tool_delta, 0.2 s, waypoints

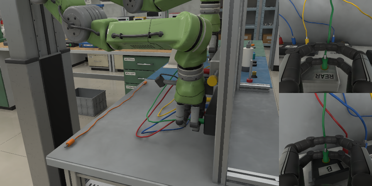R 126 311 617, 9 97 24, 39 -25 88, 0, tips 18 -5 128, 18 4 128, -18 12 127, -18 -11 129. L 215 192 831, -1 100 0, 36 0 93, 0, tips 19 5 129, 18 -4 128, -18 -12 128, -18 10 129. Base. Camera 395, -2 33 94, 100 5 0

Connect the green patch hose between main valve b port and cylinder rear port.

R502500501500500500500t501516488i500476480m500475483r500527480 L494503500499499500501t499484487i500525480m500526483r500473481
